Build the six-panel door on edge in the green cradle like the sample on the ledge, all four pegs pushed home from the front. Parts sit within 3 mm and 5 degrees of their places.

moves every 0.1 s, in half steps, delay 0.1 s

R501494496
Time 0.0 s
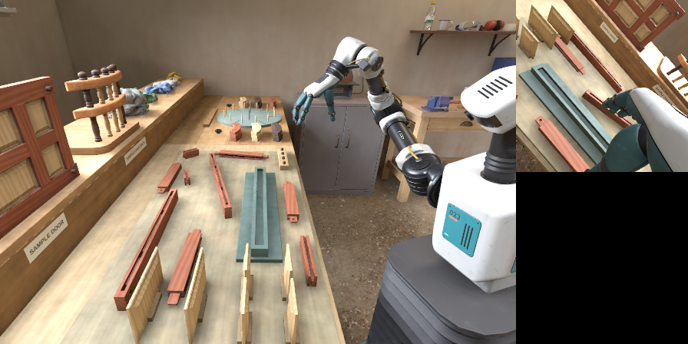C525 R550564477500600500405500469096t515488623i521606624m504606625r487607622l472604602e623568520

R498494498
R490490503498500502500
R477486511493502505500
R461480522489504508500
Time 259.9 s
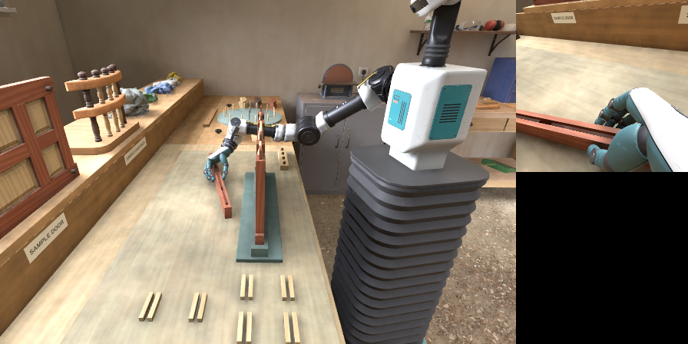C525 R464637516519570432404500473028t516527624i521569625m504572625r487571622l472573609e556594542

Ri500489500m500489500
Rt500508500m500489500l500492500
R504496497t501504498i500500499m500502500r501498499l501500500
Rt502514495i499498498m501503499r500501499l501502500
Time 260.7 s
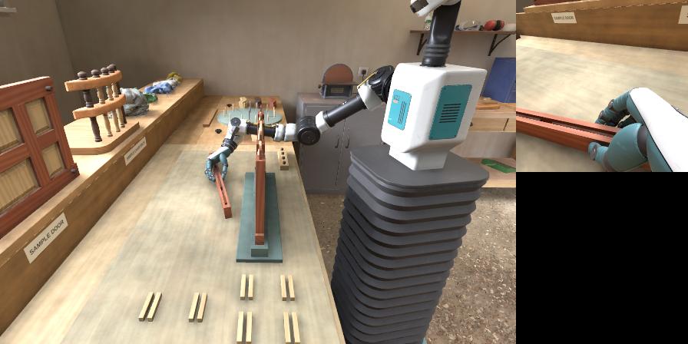C525 R464637516519571432404500472019t516532624i521566625m504566625r487565622l472564609e556594542

R504472499t500517495
R504462499l500499500
R504456499
R504458499t501519494i499489497m500496499
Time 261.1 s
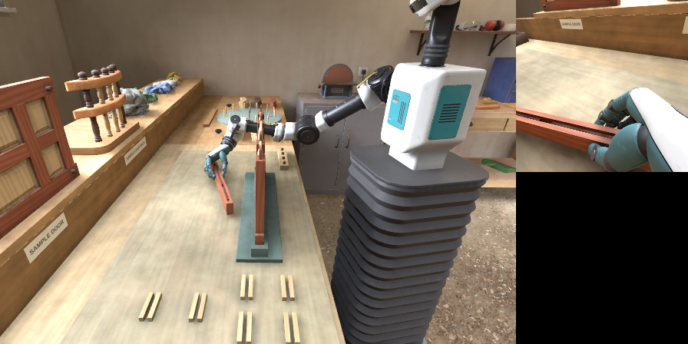C525 R464633516519570432405496469019t515531624i521565625m504565625r487564622l473564609e556594543

R502466500
R502478498
hold
R504492497
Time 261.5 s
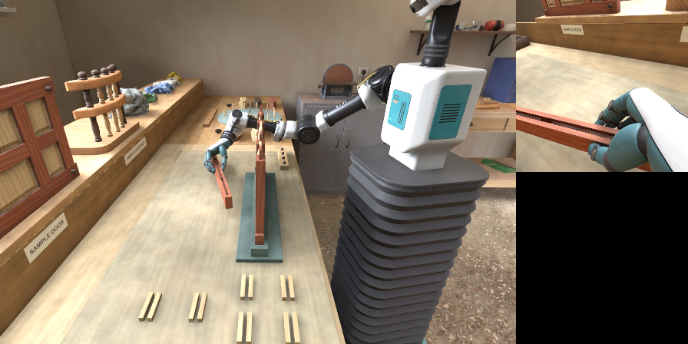C525 R464627516519570432405496469019t515531624i520565625m504565625r487564622l472563609e557594544

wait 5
R504494497
hold
hold
hold
R504466514506496501500
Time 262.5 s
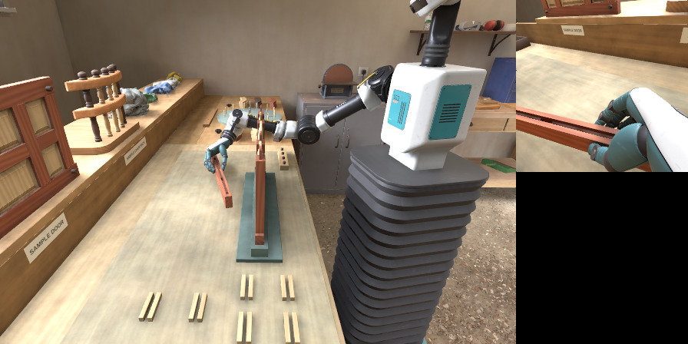C525 R464627516519570432405496469019t515531624i520565625m504565625r487564622l472563609e557594544

R505436532512492502500t500519494i500489497l500499500
R507408549517490504500
R511402557518488501500
R511396557521490503500
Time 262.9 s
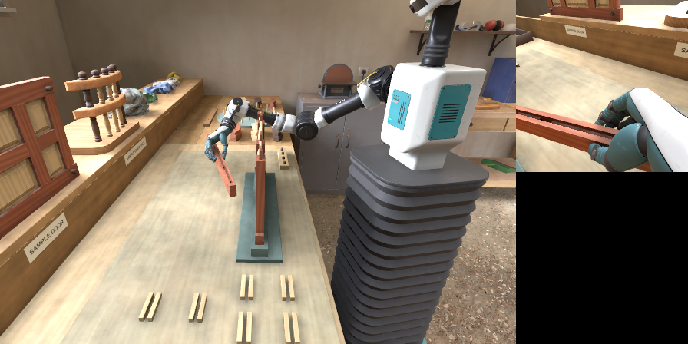C525 R465615523522576439407498464019t515531624i521565625m504565625r487564622l472563609e555591547

R510396555521492503500
R512396555521494503500
R512396555519496505500
R514394555517498508500
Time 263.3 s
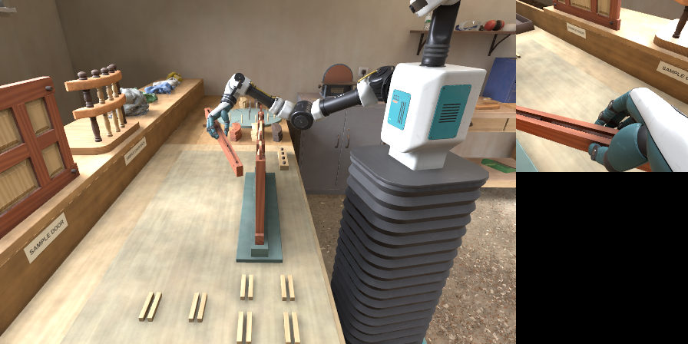C525 R466593537523586453409501459019t515531624i521565625m504565625r487564622l472563609e550579554

R514394555517498508500
R514396553515500508500
R516394552516502510500
R518396550514504510500
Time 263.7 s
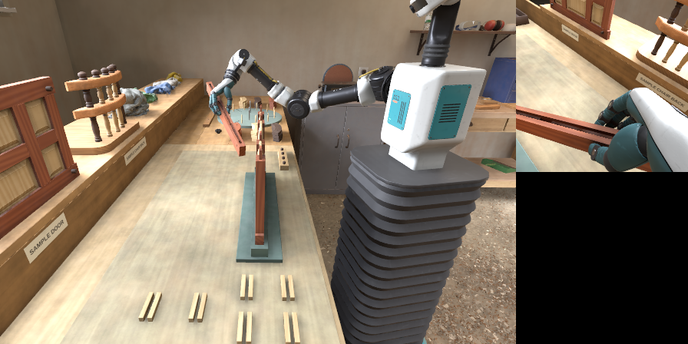C525 R468575548518591462409501459019t515531624i521565625m504565625r487564622l472563609e548571557

R518394550512504512500
R520394550510506513500
R522394549510508515500
R523394547509508517500t499518494r501496499l500499500
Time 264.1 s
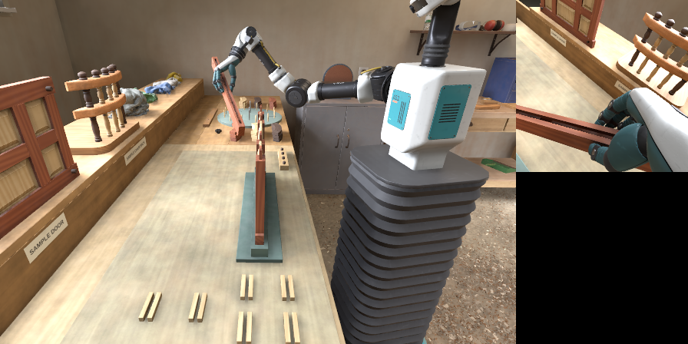C525 R471551560507595470407495463019t515531624i521565625m504565625r487564622l472563609e547557561

R525394545505508518500
R525394547503510520500
R527396545501510520500
R526406539501508518500
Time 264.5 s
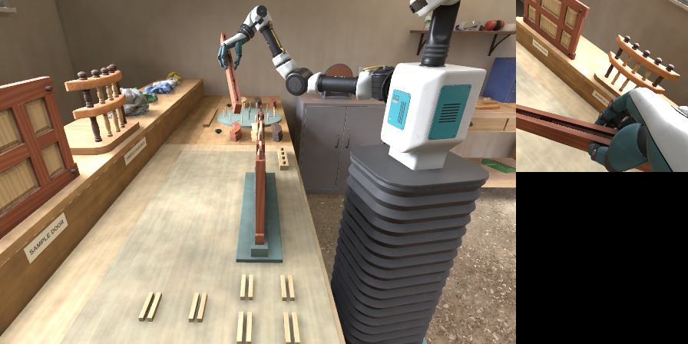C525 R475531570492596472406483469019t515531624i521565625m504565625r488563622l472563609e547546564

R525420531500508516500
R517450516499504510500
hold
hold
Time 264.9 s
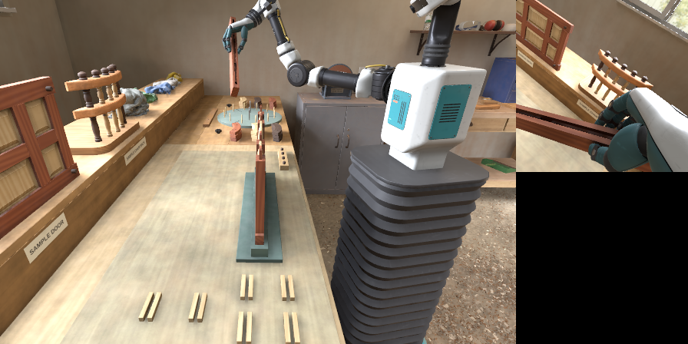C525 R478520575484595472407476472019t515531624i521565625m504565625r488563622l472563609e548541565

hold
hold
hold
hold
